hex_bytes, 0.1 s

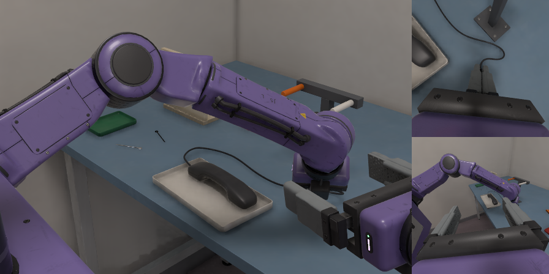R 131 294 476, -39 16 90, 91 -8 41, 94. L 201 566 874, 8 84 54, 99 1 -16, 6. Camera 617, -1 45 89, 100 2 0

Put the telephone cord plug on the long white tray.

8008008008008008000007CE6DF7E275F7F8902FFF
